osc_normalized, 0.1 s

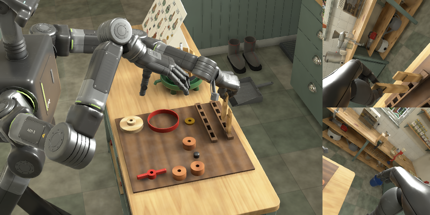R 457 -206 514, 7 -5 -100, 99 9 7, 96, tips 15 -12 123, 21 106 124, 4 106 125, -13 107 122, -28 104 102. L 669 224 165, -9 40 -91, -98 -20 1, 0, tips 15 -38 124, 16 -56 125, 7 -44 68, -10 -41 60, -21 -40 54. Base. Camera 524 -1361 1357, -5 79 -62, 100 4 -4

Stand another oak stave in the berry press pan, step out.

[0.000, 0.000, 0.000, 0.000, 0.000, 0.000, -1.00, 0.000, 0.000, 0.000, 0.000, 0.000, 0.000, 0.000, 0.000, 0.000, 0.000, 0.000, 0.000, 0.000, 0.000, 0.000, 0.000, 0.000, 0.000, 0.000, 0.000, 0.000, 1.00, 0.000, 0.000, 0.000, 0.000, 0.000, 0.000, 0.000, 0.000, 0.000, 0.000, 0.000, 0.000, 0.000, 0.000, 0.000, 0.000, 0.000, 0.000]
